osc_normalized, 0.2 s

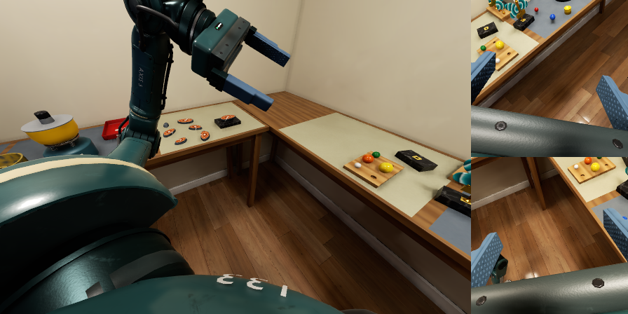R 299 -389 423, 57 65 -51, 77 -63 6, 110. L 356 186 398, 42 -80 -43, -89 -27 -37, 110. Base. Head 39 39. Camera 96 54 459, 60 49 -63, 63 -77 0

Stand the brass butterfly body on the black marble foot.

[0.000, 0.000, 0.105, 0.000, 0.000, 0.000, -1.00, 0.000, 0.000, 0.105, 0.000, 0.000, 0.000, -1.00, 0.000, 0.000, 0.000, 0.000, 0.000]
